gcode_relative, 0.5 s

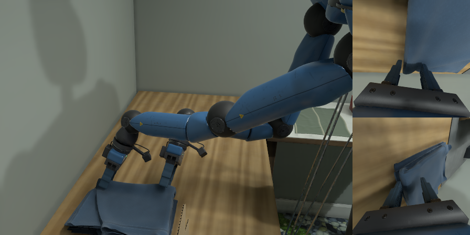R 532 10 853, 21 61 -77, -2 79 62, 48. L 725 21 851, 39 16 -91, -3 99 16, 48. Base. Camera 342 1028 1546, 14 -90 -40, -99 -16 1

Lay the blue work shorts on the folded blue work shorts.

T1 G91 G1 X-0.4 Y-11.2 Z5.6
T2 G91 G1 X-1.6 Y-10.8 Z6.7
